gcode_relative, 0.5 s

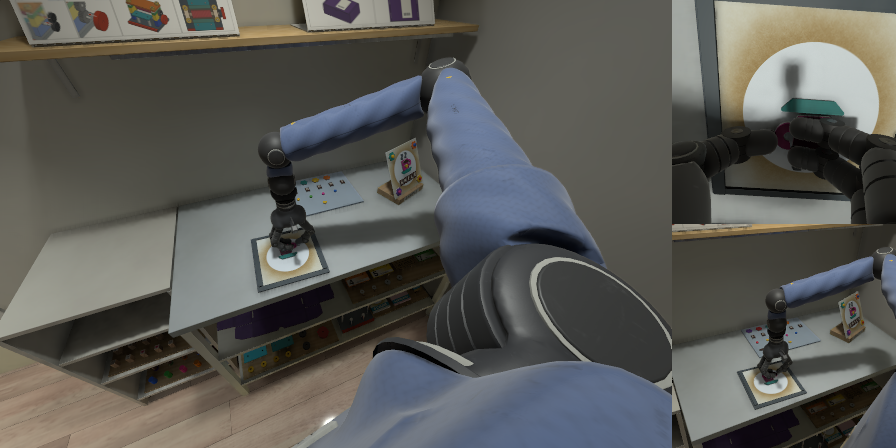R 660 -339 829, -2 0 -100, 38 93 -1, 10, tips 0 -18 159, 15 14 160, -15 15 160. Camera 118 -62 1492, 54 -48 -69, -66 -75 0

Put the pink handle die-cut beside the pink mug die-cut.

G91 G1 X0.0 Y-0.7 Z-8.2 A0.0 B0.0 C0.0 S7.1
M100 (thumb) 0.0 -1.8 0.2
M100 (index) 0.0 1.1 1.0
M100 (middle) 0.0 0.3 1.1
